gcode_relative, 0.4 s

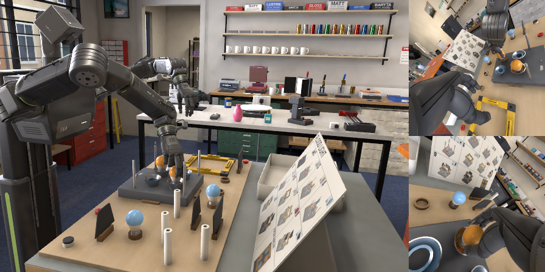R 550 -76 106, 0 0 -100, 62 -78 0, 40, tips 14 13 105, 21 66 106, 5 66 106, -8 35 47, -18 35 43. L 490 196 249, 0 0 -100, -73 68 0, 49, tips 13 -9 104, 20 -70 105, 5 -70 106, -8 -34 55, -18 -32 50. Base. Camera 860 -964 476, -23 94 -26, 97 25 3

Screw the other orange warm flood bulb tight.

T1 G91 G1 X-0.2 Y-0.1 Z-0.2 A0.3 B0.0 C41.6 S45.5
T1 M100 (thumb) 0.2 -2.1 0.1
T1 M100 (index) 0.1 2.2 0.1
T1 M100 (middle) -0.1 2.2 0.3
T2 G91 G1 X0.0 Y-0.3 Z0.1 A0.0 B0.0 C0.0 S49.4
